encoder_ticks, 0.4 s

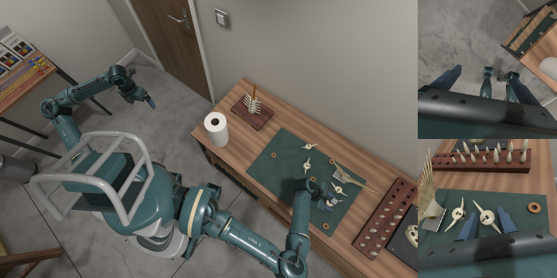R joints 101 108 -123 103 -148 76 106, 245 -714 36, -4 -74 -68, -100 6 -1, 45. L joints 118 50 -98 106 111 -98 57, 418 214 252, 0 0 -100, 0 -100 0, 110. Torso joints 251. Base. Camera 63 -352 1032, 31 24 -92, 30 -94 -14
3200,3277,650,3218,364,2917,3260,45,3394,2613,933,3259,3315,934,2697,110,251,0,0,2048

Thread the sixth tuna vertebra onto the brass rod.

3178,3272,663,3217,369,2909,3268,45,3395,2612,934,3258,3317,932,2696,110,250,0,0,2048
